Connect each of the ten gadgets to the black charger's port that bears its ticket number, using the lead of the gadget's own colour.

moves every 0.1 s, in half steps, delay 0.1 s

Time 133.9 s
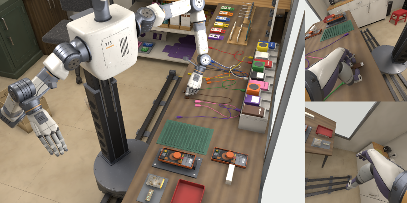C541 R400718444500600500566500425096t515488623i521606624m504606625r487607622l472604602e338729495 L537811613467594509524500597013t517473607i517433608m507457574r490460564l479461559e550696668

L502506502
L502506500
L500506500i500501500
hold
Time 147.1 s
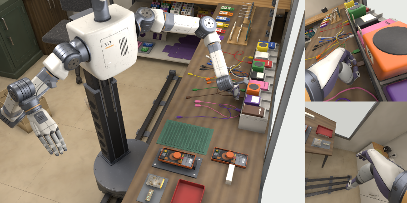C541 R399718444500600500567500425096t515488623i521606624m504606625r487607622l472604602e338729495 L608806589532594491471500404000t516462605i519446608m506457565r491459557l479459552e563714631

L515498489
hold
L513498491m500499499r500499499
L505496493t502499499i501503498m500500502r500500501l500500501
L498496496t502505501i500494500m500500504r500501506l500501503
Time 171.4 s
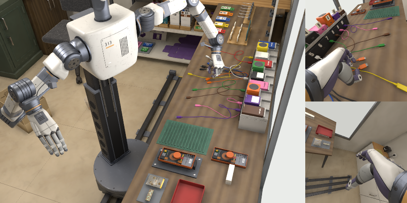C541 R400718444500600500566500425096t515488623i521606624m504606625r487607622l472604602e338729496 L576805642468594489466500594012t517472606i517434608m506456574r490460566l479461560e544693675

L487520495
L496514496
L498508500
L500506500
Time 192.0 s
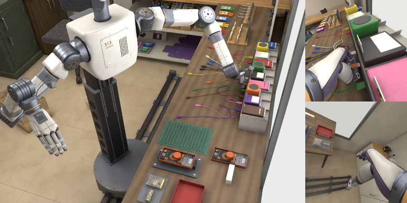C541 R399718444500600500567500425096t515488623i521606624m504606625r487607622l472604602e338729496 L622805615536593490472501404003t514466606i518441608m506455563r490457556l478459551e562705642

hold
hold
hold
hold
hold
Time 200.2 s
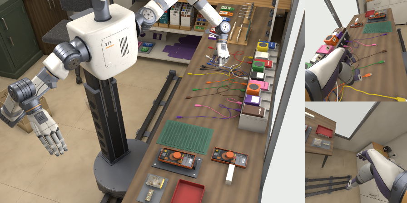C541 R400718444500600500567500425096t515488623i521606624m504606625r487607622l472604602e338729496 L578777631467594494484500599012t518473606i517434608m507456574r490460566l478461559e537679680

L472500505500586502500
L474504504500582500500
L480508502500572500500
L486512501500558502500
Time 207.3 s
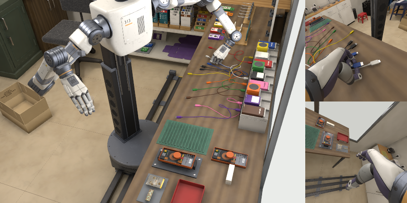C541 R418718494500600500566500425096t515488623i521606624m504606625r487607622l472604602e357729546 L589812691474594523566500575006t518469606i518439608m507456574r490460566l478461559e572706711

Lt500498499i501504499r500500499
Lt500495498i501507498m500500497r500500497l501500497
Lt500493497i501508497
Lt500492497i501508497m500500497r500500497
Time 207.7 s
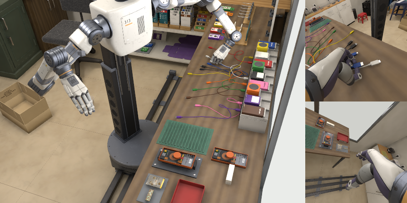C541 R419718494500600500566500425096t515488623i521606624m504606625r487607622l472604602e357729546 L589812690474594523566500575005t518469606i518440608m507456572r490460564l479461558e572707711

Lm500500497r500500497l501499497
L500504502m500500497
Li502508497m500500497r500500497
Lm500500497r500499497l500500498
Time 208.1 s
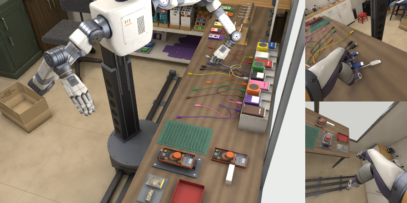C541 R418718494500600500566500425096t515488623i521606624m504606625r487607622l472604602e357729546 L589812690474594522566500575005t519468606i518440608m507456568r490460561l479460555e572707711

Lm500500497l500500498
Li501509496m500500497r500499497l500500498
Lm500500497l500499498
Lt500492497m500499498r500499498
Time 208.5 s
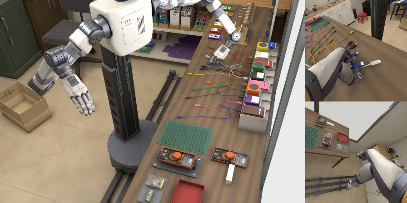C541 R419718494500600500566500425096t515488623i521606624m504606625r487607622l472604602e357729546 L589812691474594523566500575004t519468606i519440608m507456565r490459558l479460552e572707711

Ll500499499
Lm500499499r500498499l500499499
L500500500
hold
Le505492493
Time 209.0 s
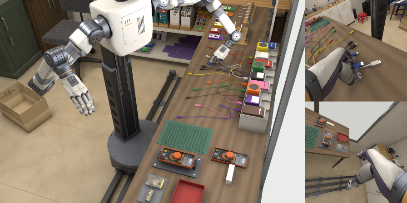C541 R419718494500600500566500425096t515488623i521606624m504606625r487607622l472604602e357729546 L589812691474594523566500575005t519468606i519440608m507455563r490457556l478458551e572706711

L500502500t500494497i501507497
Le509494489
Lt499496498i500505498
Lt499495498i501506498l500500501e507490489
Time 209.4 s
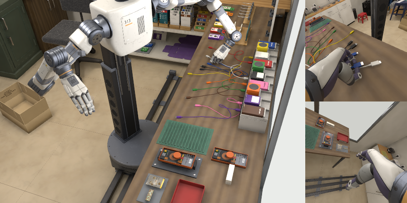C541 R419718494500600500566500425096t515488623i521606624m504606625r487607622l472604602e357729546 L589812691474594523566500575005t519468607i518440608m507455563r490457556l478458550e573705710

L500500502t499494497i501507497
L500498502t500493496i502508496
L500492502t499495497i501506497
L500482500t500496498i501505498m500500501
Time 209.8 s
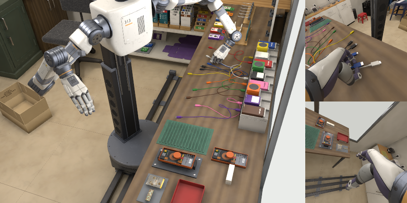C541 R419718494500600500566500425096t515488623i521606624m504606625r487607622l472604602e357729546 L589812691474594523566500575005t519468607i518440608m507455563r490457556l478458551e574704709

L500476498500496500500t499496498r499500501
L502470498500488500500m500500502l501500501
L504466500500478500500r500501501
L506462495500464500500l501501501
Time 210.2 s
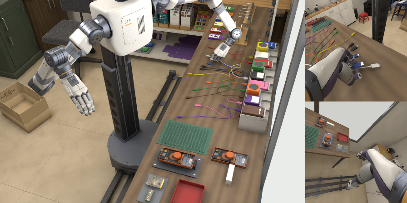C541 R419718494500600500566500425096t515488623i521606624m504606625r487607622l472604602e357729546 L589807691474594522564500577005t518468607i518440609m507455564r490457557l478458552e573701712

L509460493500448500500r500500501
L515460489500430500500
L517466486498420500500
L519472484498414498500
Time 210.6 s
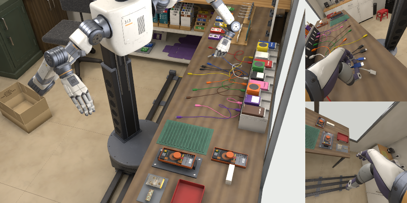C541 R419718494500600500566500425096t515488623i521606624m504606625r487607622l472604602e357729546 L591799689468594512533500594005t518468607i518440609m507455565r490458558l479459553e568694719

L520480482500412498500t500494497i501506497r500500499e462462544
L520486482500412500500i501507497m500500499l500499499e460470540
L522490480498412498500t501493496i501508496r500500498
L522494480500412498500t501492496i501509496l500499499
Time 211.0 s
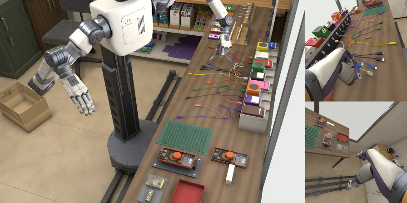C541 R419718494500600500566500425096t515488623i521606624m504606625r487607622l472604602e357729546 L595795684468594490472500596005t517468607i518440609m507455564r490458557l478459552e560686727

L522498478500418498500t501491495i502509495m500500499r500499499
L520500480500426498500
L518502482500432498500
L517502484500436498500t500492496i500508496
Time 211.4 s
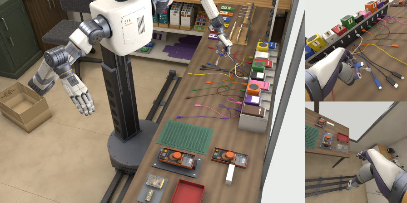C541 R419718494500600500566500425096t515488623i521606624m504606625r487607622l472604602e357729546 L600794679479594474423501564005t518468607i519441608m507455563r490457556l478458551e553683733

L515504485502442500500t500493497i500507496
L514506483502446500500t500494497i500506497e445570529
L516504482500450498500t500493496i501508496e461562516
L518502482500454498500t500496498i501505498e478548506
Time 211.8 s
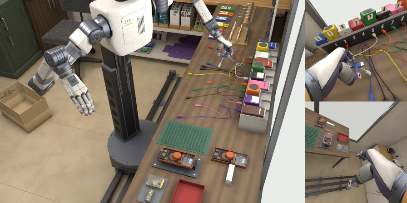C541 R419718494500600500566500425096t515488623i521606624m504606625r487607622l472604602e357729546 L603795676492594468403500526004t518467607i518441608m507455563r490457556l478458551e541694741

L517504484500458500500m500500501e500532496
L515504487502460500500r500501501l501501501e540494480
L517504486502456498500e579462460
L522508480502442498500t500495498i501506497e610454433
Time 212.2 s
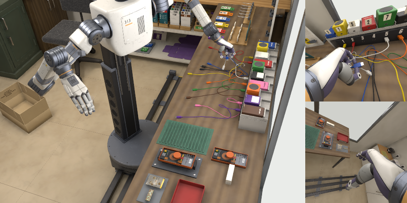C541 R419718494500600500566500425096t515488623i521606624m504606625r487607622l472604602e357729546 L607796673503595467400501495004t518467606i518441609m507455564r490457556l478458551e542700740

L530512473500428500500t500496498e626466406
L533514469500420500500t500495498e627480381
Re500502500 L537518466502416500500t500494497i501507496r500499499l500499499e610500373
L541520466502416500500t501493497i502508496m500500499e587524375
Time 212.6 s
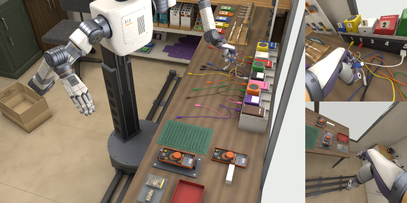C541 R419718494500600500566500425096t515488623i521606624m504606625r487607622l472604602e357729546 L613798668518594472413501450004t517467607i518441609m507455564r490458557l479459552e565693722

L537528466502420502500t501492497e562542392
L539524468502432502500t501491496i502509495e540546414
L538522474500446502500e526542431
L531520483500462500500e515532450
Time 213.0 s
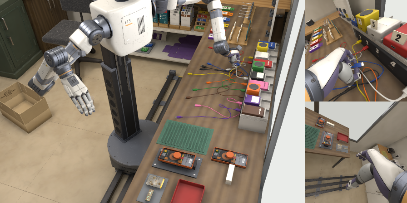C541 R419718494500600500566500425096t515488623i521606624m504606625r487607622l472604602e357729546 L622802662530595487452503412004t517467607i519441609m507455563r490457557l478458551e579700701

L523514488500476500500t501493497i501508496r500500499
L512506495500488500500t500495498i500506497
L506500497500496500500t500496498i500505497r499500500
Lm500500501l500500501
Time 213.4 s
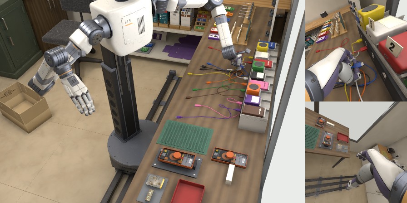C541 R419718494500600500566500425096t515488623i521606624m504606625r487607622l472604602e357729546 L627805659531595493470502404004t518467607i518441609m507455563r490457556l478458551e581704693

Lr500501501l500501501
Lm500501502r500501501
hold
hold
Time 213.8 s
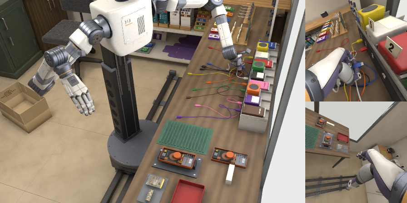C541 R419718494500600500566500425096t515488623i521606624m504606625r487607622l472604602e357729546 L627805659531595493471502404004t518467607i518441608m507455564r490458557l478459552e581705693

hold
L510500497500498498500
L519498492501498494500t500495498i501506497
L525498490501498494500m500499499r500499499l501499500
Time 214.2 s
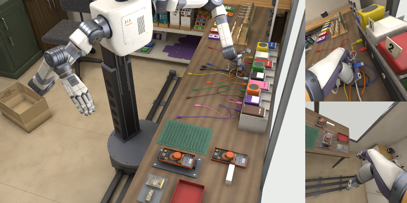C541 R419718494500600500566500425096t515488623i521606624m504606625r487607622l472604602e357729546 L627805659532595493471503404004t518467607i518441608m507456565r490458557l478459552e581705692

L523500492501496494500m500499498l501499499
L523500490502498496500
L523500492l500500499
L518500494
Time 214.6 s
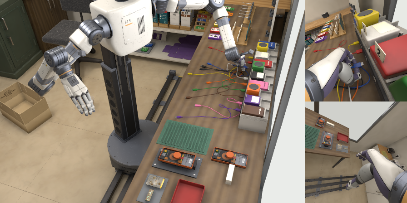C541 R419718494500600500566500425096t515488623i521606624m504606625r487607622l472604602e357729546 L633805657536593495473505404004t518467607i518441608m507455563r490457557l478458551e582706689

L510500495
L508500497
L508500497
L506500497
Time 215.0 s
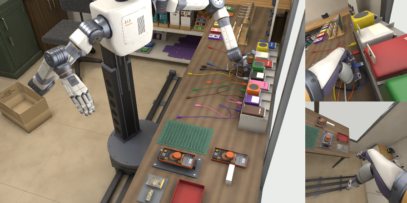C541 R419718494500600500566500425096t515488623i521606624m504606625r487607622l472604602e357729546 L635805656536593495473505404004t517467607i518441608m507455563r490457556l478458551e583707687

Lt501493497i501508496r500500499
Lt502492497i502509496
Lt502491496i502510495
Lt502490495i502511494
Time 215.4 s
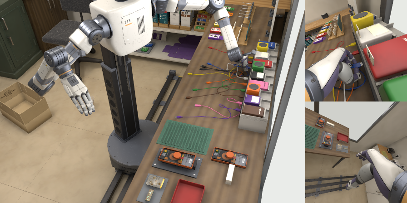C541 R419718494500600500566500425096t515488623i521606624m504606625r487607622l472604602e357729546 L636805656536593495473505404004t517467606i518441608m507455563r490457556l478458551e583707687

Lt502489495i502512494
Lt502488494
hold
Li503512493
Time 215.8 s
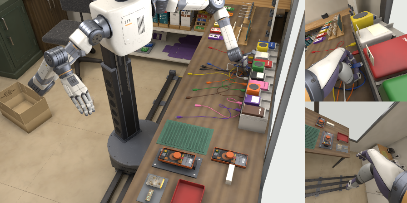C541 R418718494500600500566500425096t515488623i521606624m504606625r487607622l472604602e357729546 L636805656536593495473505404004t517467606i518441609m507455563r490457556l478458551e583707687

Lt502485492i503515490
L504500500498500502500t503479488i504521486
L504498498496500504500i502521485
L504498498494500505500
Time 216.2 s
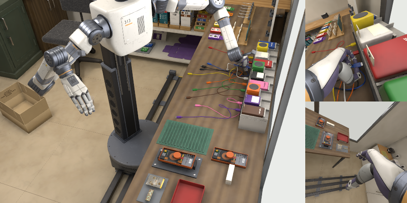C541 R419718494500600500566500425096t515488623i521606624m504606625r487607622l472604602e357729546 L636805656536593494473505404003t517467606i520441609m507455563r490457556l478458551e583707687

L504500500496502504500
hold
L506500497498500502500
L508500495498498500500
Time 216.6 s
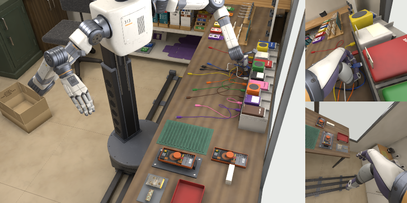C541 R418718494500600500566500425096t515488623i521606624m504606625r487607622l472604602e357729546 L636805656533594492472502404003t516466606i518441609m507455563r490457556l478458551e582706688

L510500495500498500500
L512500495500498500500
L513498493
L515498493500498500500
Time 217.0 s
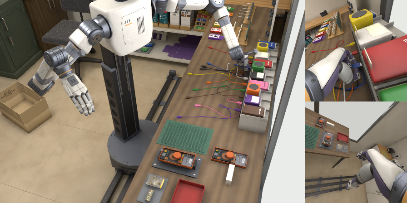C541 R418718494500600500566500425096t515488623i521606624m504606625r487607622l472604602e357729546 L636805656532594492473501404003t515466606i518441609m507455563r490457556l478458551e583706688

L517498492
L517498490500498498500t507479488
L519498490
L521498490498498498500
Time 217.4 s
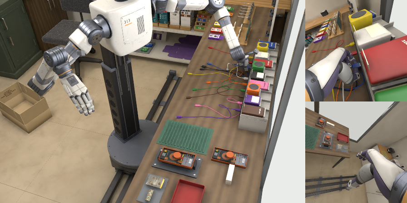C541 R418718494500600500566500425096t515488623i521606624m504606625r487607622l472604602e357729546 L637805656532594493475501403003t514466606i518441609m507455563r490457556l478458551e583707687

L521496490t506479488
L519496492500498500500
hold
hold
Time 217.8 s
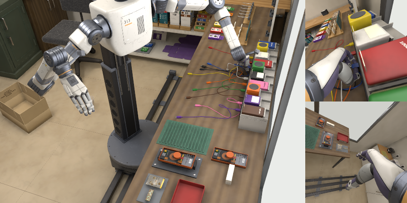C541 R418718494500600500566500425096t515488623i521606624m504606625r487607622l472604602e357729546 L638805655533594493476501403003t514466606i518441609m507455563r490457556l478458551e583707686

L515496493500500498500
hold
L519498490500498498500
L521496490500496498500
hold
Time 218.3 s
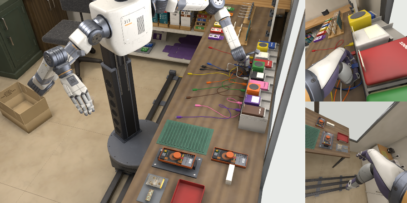C541 R418718494500600500566500425096t515488623i521606624m504606625r487607622l472604602e357729546 L638805655533594493477501403002t514466606i518441609m507455563r490457556l478458551e583707685

hold
hold
L508496495t506484492i504517490
L500496500t502494498i501506497
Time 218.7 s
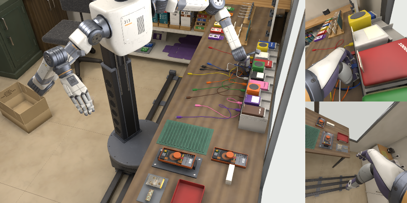C541 R418718494500600500566500425096t515488623i521606624m504606625r487607622l472604602e357729546 L639805655533594494478501402002t513465605i518441609m507455563r490457556l478458551e583708684

L498498500t500501500i500499500
Lt499503500i500497500
L500498498t499505500i499495499
L498496498t502508500i500493498m500501505r500502504l500501504
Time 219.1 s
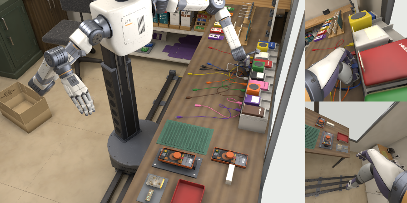C541 R419718494500600500566500425096t515488623i521606624m504606625r487607622l472604602e357729546 L638804655534594494478501402005t513467606i518438610m507455563r490457556l478458551e583707685

L496488500t503504500m500502507r500501504l500501503
L492480505500502500500t504501500i500498499m500502508r500502507l501502506
L485476507500508500500i500501500m499500506l500500503
L477474510500518500500r500500504l500499503
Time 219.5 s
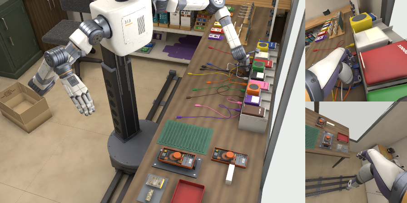C541 R419718494500600500566500425096t515488623i521606624m504606625r487607622l472604602e357729546 L638802655534594493477501403013t515473606i518432608m507457570r490459560l478460554e583706687

L465472515500532500500m500499502r500500502l500500502
L456468520500546500500t501500501r500500502
L446468523498562502500m500500501
L438468522498576502500r500500502l501500501
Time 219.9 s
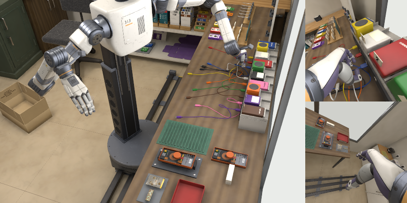C541 R419718494500600500566500425096t515488623i521606624m504606625r487607622l472604602e357729546 L631796658532594487457502410012t517472606i518433608m506456573r490460565l478460558e579701699

L434472524500584500500r500500501l501500501
L436478522500588500500
L440484520498588500500l500501501
L444488519498588500500e429460573
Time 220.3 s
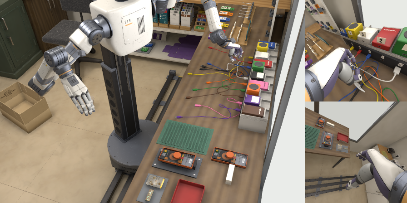C541 R419718494500600500566500425096t515488623i521606624m504606625r487607622l472604602e357729546 L618790662519594472415501447012t517472607i518434608m506456574r490460566l479460559e567692721

L446492519498588500500e433466559
L447494517498590502500e442472546
L449498515500590502500
L451500515500588500500
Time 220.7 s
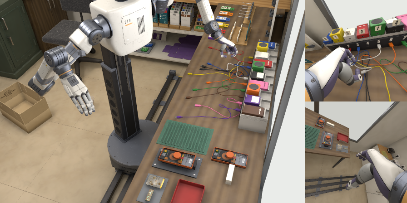C541 R419718494500600500566500425096t515488623i521606624m504606625r487607622l472604602e357729546 L605788665498594466400501508012t517472607i518434608m506456574r490460566l478461560e553684733

L451504515500590500500
L451506515500590502500
L455510512500588502500
L455512510500590502500e521522488
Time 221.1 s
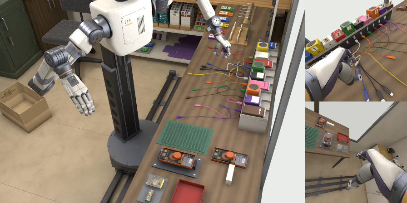C541 R419718494500600500566500425096t515488623i521606624m504606625r487607622l472604602e357729546 L594789668478594474425501566012t517472607i518434608m506457574r490460566l478461560e548684737

L455516508500590502500
L455522508500590502500
L458528506500588502500
L462532504500584502500
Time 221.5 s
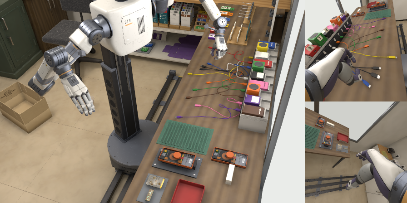C541 R419718494500600500566500425096t515488623i521606624m504606625r487607622l472604602e357729546 L584792671467594493480500598012t517472607i518434608m506457574r490460566l478461560e554688733

L470536503500570502500
L478538502500558500500
L486534501500540500500
L494526499500524500500
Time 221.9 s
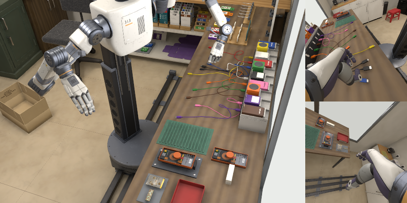C541 R419718494500600500566500425096t515488623i521606624m504606625r487607622l472604602e357729546 L577799672468594511531500595012t517472607i518434608m506456574r490460566l478461560e566692722

L498516500500512500500
hold
hold
hold
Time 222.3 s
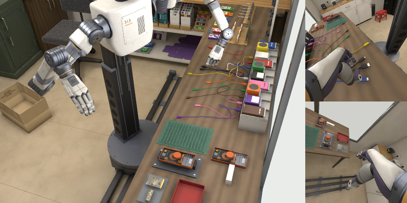C541 R419718494500600500566500425096t515488623i521606624m504606625r487607622l472604602e357729546 L576803673469594514543500590012t517472607i518434608m506457574r490460566l478461560e569694718

L488512505500506500500
L479524512500512500500
L477530514
L483526512500504500500
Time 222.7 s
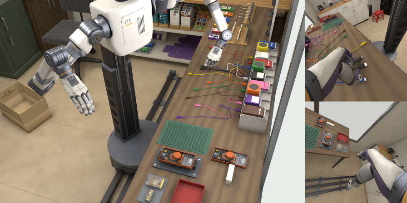C541 R419718494500600500566500425096t515488623i521606624m504606625r487607622l472604602e357729546 L574806674470594516547500588012t517472607i518434608m506456574r490460566l478461560e570695717

L489520507
L494514503
L498508500
L500506500
